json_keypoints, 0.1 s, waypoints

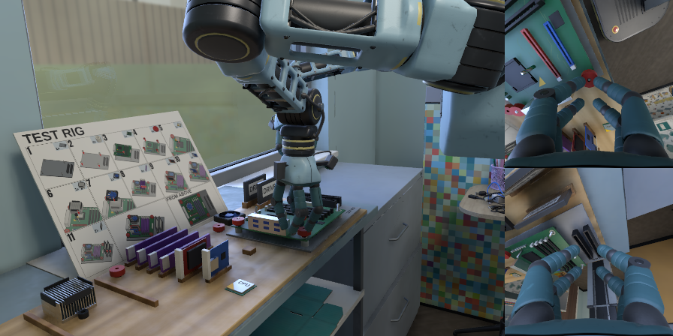R 490 -141 134, -35 14 -93, -38 -92 0, 23, tips 19 -20 131, 19 19 131, -19 19 131, -19 -19 131. L 355 134 65, 3 6 -100, -90 44 0, 10, tips 19 14 132, 19 -12 131, -19 -14 131, -19 14 131. Base. Camera -5 783 342, 56 -80 -22, -82 -56 -5
{"right": {"points": [531.3, -158.1, 244.9, 497.9, -121.0, 133.7, 481.5, -160.7, 133.6], "thumb": [18.6, -19.8, 131.0], "index": [18.6, 19.4, 130.9], "middle": [-18.6, 18.9, 130.7], "ring": [-18.6, -18.9, 130.9]}, "left": {"points": [351.9, 127.3, 184.5, 341.6, 141.0, 64.8, 368.5, 127.8, 64.7], "thumb": [18.6, 13.8, 131.6], "index": [18.6, -12.4, 131.1], "middle": [-18.6, -14.2, 131.0], "ring": [-18.6, 14.2, 131.4]}, "base": [0.0, 0.0, 0.000]}

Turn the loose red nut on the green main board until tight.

{"right": {"points": [531.9, -158.4, 244.6, 498.8, -121.3, 133.4, 482.3, -160.2, 133.4], "thumb": [18.6, -19.9, 130.9], "index": [18.6, 19.2, 131.0], "middle": [-18.6, 19.2, 130.3], "ring": [-18.6, -18.4, 130.4]}, "left": {"points": [352.0, 126.6, 185.3, 335.7, 142.9, 65.8, 373.6, 126.8, 65.5], "thumb": [18.6, 16.4, 132.5], "index": [18.6, -20.2, 133.0], "middle": [-18.6, -14.6, 130.9], "ring": [-18.6, 15.4, 131.3]}, "base": [-0.4, -0.3, 0.000]}
